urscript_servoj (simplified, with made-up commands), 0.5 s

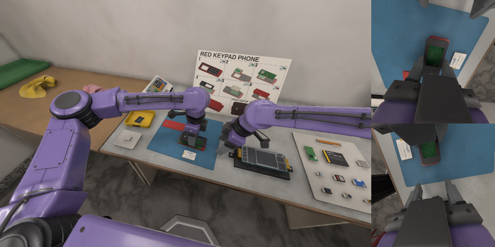R joints 140 33 43 117 -32 -53 -15, 439 -70 53, 5 34 -94, 99 -15 -1, 60. L joints 102 28 84 102 -47 -105 8, 461 44 38, 1 0 -100, -99 15 -1, 48. Torso joints 590. Base. Head 11 48. Camera 127 15 504, 66 13 -74, 19 -98 0
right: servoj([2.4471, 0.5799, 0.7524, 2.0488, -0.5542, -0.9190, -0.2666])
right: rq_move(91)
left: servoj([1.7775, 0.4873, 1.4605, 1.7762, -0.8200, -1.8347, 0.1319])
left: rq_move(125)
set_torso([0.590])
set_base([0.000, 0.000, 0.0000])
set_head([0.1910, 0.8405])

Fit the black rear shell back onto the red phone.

right: servoj([2.4468, 0.5790, 0.7518, 2.0489, -0.5555, -0.9177, -0.2663])
left: servoj([1.7568, 0.4969, 1.4666, 1.7962, -0.8344, -1.8360, 0.1437])
left: rq_move(152)
set_base([0.000, 0.000, -0.0003])
set_head([0.1883, 0.8389])
